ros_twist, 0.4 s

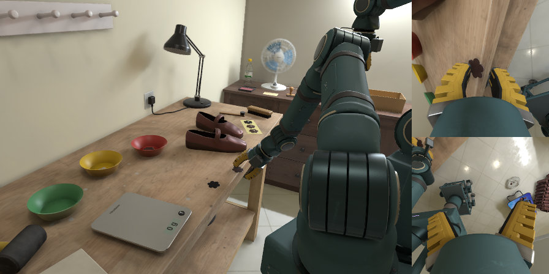R 350 -390 361, 0 0 -100, 0 -100 0, 87. L 529 -119 10, 56 27 -78, -70 -34 -62, 35. Camera -79 550 536, 71 -57 -41, -62 -79 3

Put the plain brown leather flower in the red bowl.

right_twist: {linear: {x: 0.000, y: 0.000, z: 0.000}, angular: {x: 0.00, y: 0.00, z: 0.00}}
right_gripper: {position: 0.087}
left_twist: {linear: {x: 0.009, y: 0.003, z: -0.006}, angular: {x: 0.20, y: -0.46, z: 0.00}}
left_gripper: {position: 0.025}
